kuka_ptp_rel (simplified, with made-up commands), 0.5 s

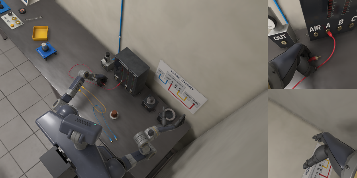R joints 10 64 -11 125 -9 -92 105, 509 -219 538, 89 41 17, 42 -91 0, 96, tips 15 -12 123, 21 106 124, 4 106 125, -13 107 122, -28 104 102. L joints 77 45 -62 74 70 -65 -8, 517 406 -3, 4 -44 -90, -99 -12 1, 3, tips 17 -32 107, 18 -58 108, 7 -43 74, -10 -40 66, -21 -39 59. Torso joints 527. Base. Camera -33 -298 1607, 39 27 -88, 71 -69 10

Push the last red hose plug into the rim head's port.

R: PTP_REL {A1 0.03, A2 0.01, A3 0.05, A4 0.08, A5 0.06, A6 -0.06, A7 -0.03}
L: PTP_REL {A1 0.09, A2 0.26, A3 0.12, A4 0.90, A5 -0.18, A6 -0.55, A7 0.88}
L: GRIP(0.0)
L: SET_thumb({thumb_x 2.2, thumb_y -14.9, thumb_z -9.7})
L: SET_index({index_x 3.5, index_y 13.1, index_z -9.6})
L: SET_middle({middle_x 0.1, middle_y -0.1, middle_z -5.0})
L: SET_ring({ring_x 0.1, ring_y 0.1, ring_z -4.4})
L: SET_little({little_x 0.3, little_y -1.1, little_z -3.2})
